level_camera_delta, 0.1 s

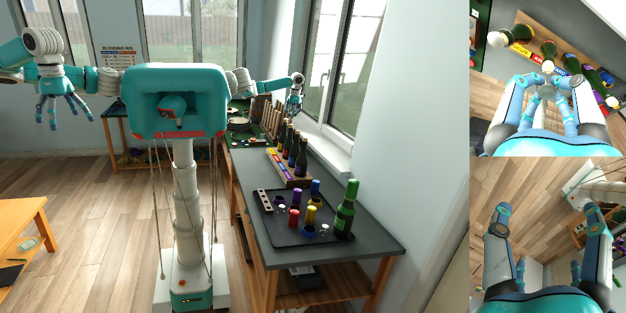R -511 245 744, 0 100 0, 99 0 14, 126, tips 0 -73 123, 72 0 123, 0 72 123, -72 0 123. L 364 451 1522, -1 100 1, 99 1 -11, 14, tips 0 14 122, 15 0 122, 0 -14 122, -16 0 122. Base. Camera 793, 1 44 90, 100 -2 0

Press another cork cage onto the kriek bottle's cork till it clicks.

R500500500t500500500i500500500m500500500r500500500 L500500500500500500499t500501500i500500500m500499500r500500500 B500500500
